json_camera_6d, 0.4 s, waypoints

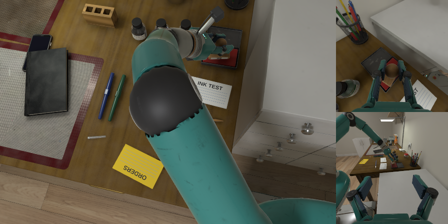R 564 -102 507, -91 -24 34, 33 -90 27, 96. L 157 -193 755, 73 -17 67, 48 82 -31, 29. Camera 716, -6 -33 -94
{"right": {"position": [0.564, -0.102, 0.507], "rotation": [-0.247, -0.357, -0.901, 0.335, -0.904, 0.266], "gripper": 0.096}, "left": {"position": [0.157, -0.193, 0.755], "rotation": [0.491, -0.547, -0.678, 0.483, 0.818, -0.312], "gripper": 0.029}}

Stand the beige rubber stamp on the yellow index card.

{"right": {"position": [0.564, -0.102, 0.507], "rotation": [-0.248, -0.356, -0.901, 0.335, -0.904, 0.265], "gripper": 0.096}, "left": {"position": [0.061, -0.078, 0.700], "rotation": [0.366, -0.694, -0.620, 0.728, 0.629, -0.273], "gripper": 0.019}}
